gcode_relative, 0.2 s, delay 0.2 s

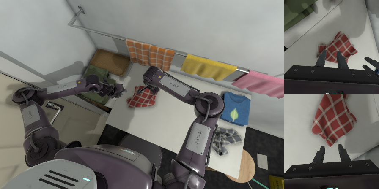R 528 -38 143, 13 5 -99, 62 78 12, 40. L 463 152 151, 30 -24 -92, 57 -73 37, 31. Base. Camera 218 -125 988, 29 16 -94, 24 -97 -9

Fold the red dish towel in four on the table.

T1 G91 G1 X7.0 Y11.6 Z2.6 A-1.4 B-1.0 C3.4 S38.8
T2 G91 G1 X-2.7 Y0.5 Z1.0 A3.4 B-0.5 C-6.8 S31.0
